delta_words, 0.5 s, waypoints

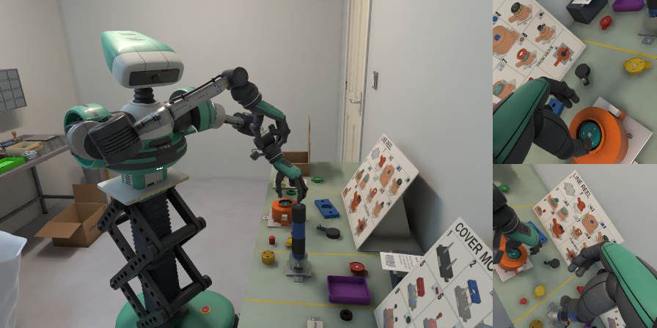R 56 278 957, 0 100 0, 94 0 35, 38, tips 15 20 124, 24 73 126, 6 74 125, -10 40 66, -21 39 60. L 131 523 1105, 1 100 -1, -85 1 53, 59, tips 15 -11 124, 23 -85 126, 6 -84 125, -10 -40 66, -21 -39 59. Base. Camera 621, -2 33 94, 100 5 0

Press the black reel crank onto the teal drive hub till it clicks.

R right 0 close 1t500501500i500499500m500500500r500500500l500500500 L right 57 down 2 near 49 cw 34 open 1t500502500i500500500m500501500l500500500 B500500500
